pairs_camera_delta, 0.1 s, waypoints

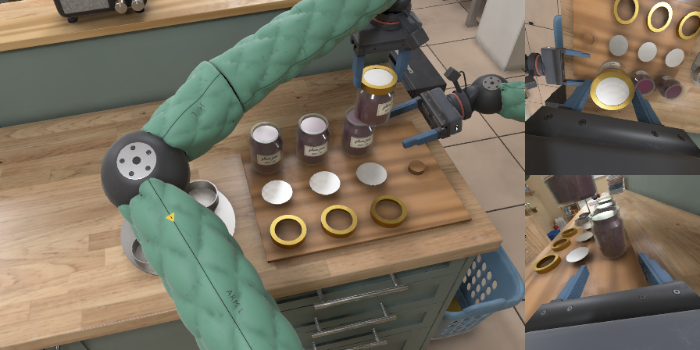R 310 -107 1092, -93 35 9, -21 -73 65, 90. L 220 -186 919, 5 66 75, -98 16 -8, 71. Camera 811, -5 -66 -75

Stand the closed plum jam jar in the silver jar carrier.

R: position x=+2 y=+0 z=+1 rotation rx=+0.2 ry=+0.4 rz=+0.2 grip=+1 | L: position x=-57 y=+29 z=-24 rotation rx=-0.7 ry=-8.1 rz=-8.9 grip=-10
